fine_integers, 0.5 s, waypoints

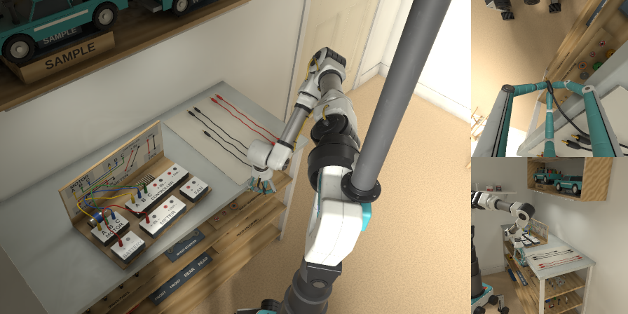R 194 -440 755, -11 -24 -96, 81 -58 5, 13, tips 0 -12 200, 11 7 200, -12 7 200. Base. Camera 180 654 2107, 9 -67 -73, -98 -17 4
19422,-43985,75485,26343,13483,-3130,1288,0,-1232,19964,1082,663,19957,-1167,680,19952,0,0,0

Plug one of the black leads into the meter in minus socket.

19439,-43982,75490,26336,13480,-3121,0,0,54,19515,-476,-204,19333,373,-193,19312,0,0,1
